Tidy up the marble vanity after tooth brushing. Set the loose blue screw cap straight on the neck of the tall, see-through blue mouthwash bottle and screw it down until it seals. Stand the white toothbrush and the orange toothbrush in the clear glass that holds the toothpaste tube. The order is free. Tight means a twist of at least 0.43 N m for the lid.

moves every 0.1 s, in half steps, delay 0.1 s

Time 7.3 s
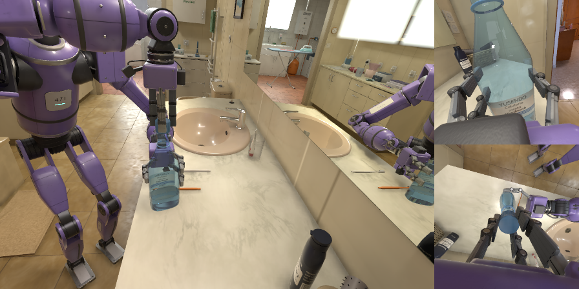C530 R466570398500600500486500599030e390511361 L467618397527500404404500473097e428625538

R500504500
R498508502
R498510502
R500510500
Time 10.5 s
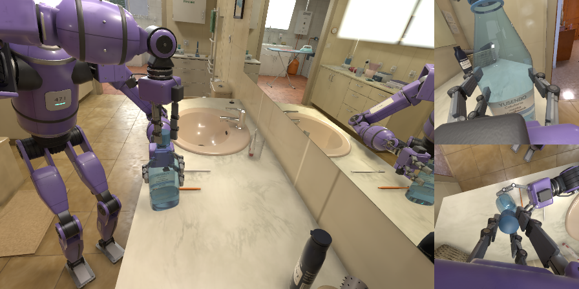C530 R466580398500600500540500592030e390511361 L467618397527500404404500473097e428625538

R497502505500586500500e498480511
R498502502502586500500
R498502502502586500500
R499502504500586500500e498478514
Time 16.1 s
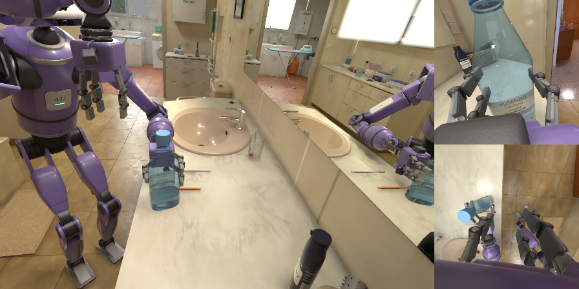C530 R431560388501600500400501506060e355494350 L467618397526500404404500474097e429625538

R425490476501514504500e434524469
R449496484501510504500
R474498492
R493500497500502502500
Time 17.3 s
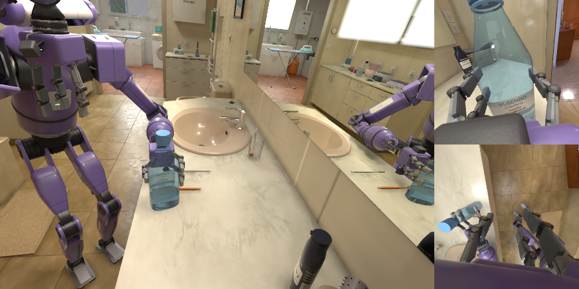C530 R413558382500600500402500518060e339499342 L467618397527500404404500473103e428625538

hold
hold
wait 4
L499500504
L494498523
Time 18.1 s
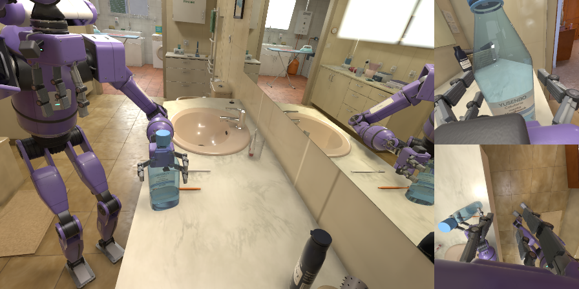C530 R413558382500600500402500518060e339499342 L467618397527500404404500473127e428625538

L486494549
R498498502 L480492574
L478496587501498506500
L494506570511494527500
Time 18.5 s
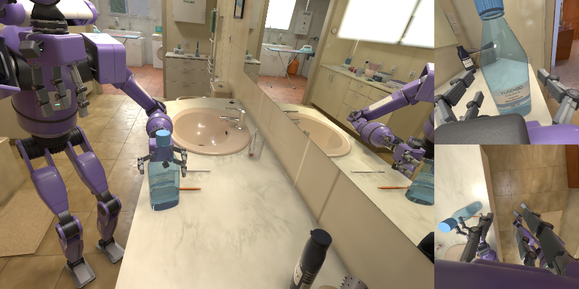C530 R413558382500600500402500518060e339499342 L464617407527500404404500473127e424621548

L510518545520490547500
R502502498 L520526523526488556500
L523528514528486556500
L519526515530484554500
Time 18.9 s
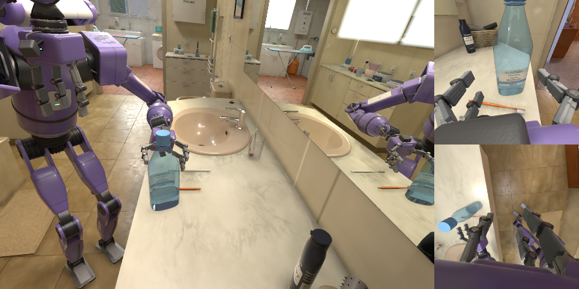C530 R413558382500600500402500518060e339499342 L466621419530526408412471463127e427611557

L515524518532482553500
L512520522535480551500
L509518527537478548500e568464470
L505516532538476546500
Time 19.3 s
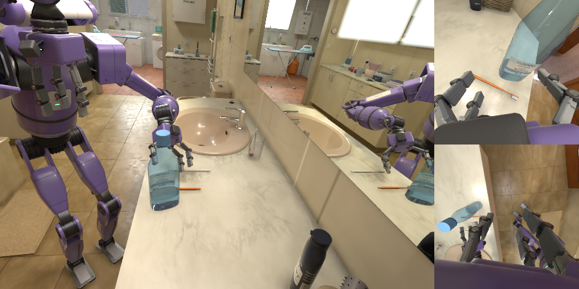C530 R413558382500600500402500518060e339499342 L469627423525558423435451442127e440605552

L504512538542476544500
L504506544546474541500
L502502548547472537500
L501496555548472532500
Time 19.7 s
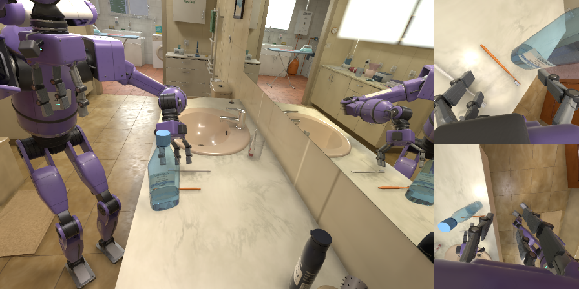C530 R413558382500600500402500518060e339499343 L469629432514585450465457417127e454597543

L502490559551470528500
L500488561552470521500e557442452
R500500500 L502494557550474518500e553424465
L503516540534482510500e533442480
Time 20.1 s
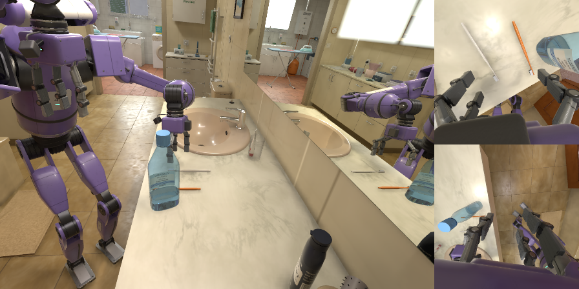C530 R413558382500600500402500518060e339499342 L469627444505598483489483402127e462589536

L502534522517490505500e511480492
L499528508507496503500
hold
hold
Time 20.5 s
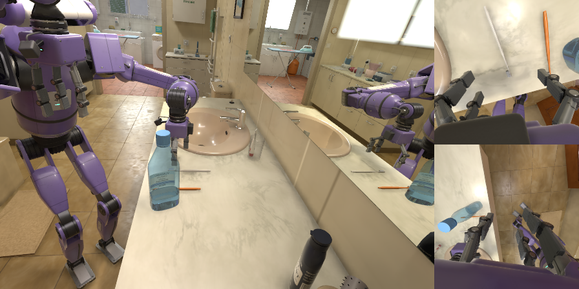C530 R413558382500600500402500518060e339499342 L469632450500600500499500400127e466582533

L500500500
L500504500500500500460
L502514500500500500460
L500528500500502500460
L500534500
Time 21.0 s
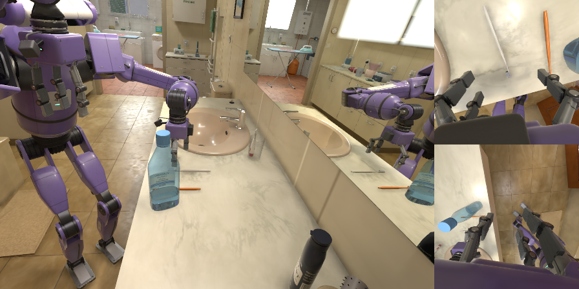C530 R413558382500600500402500518060e339499342 L470634450500600500499500400127e466583533

L500536500
L500534500500500500460
L500532500500500500460
L500528500500500500460
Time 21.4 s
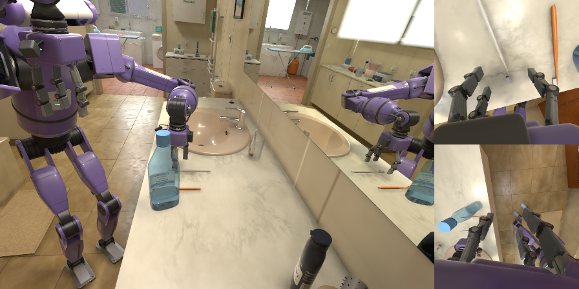C530 R413558382500600500402500518060e339499342 L470641450500600500498500400086e465586533

L500522500500500500460
L500512500500500500460
L500504500500500500460
L500500500500500500464
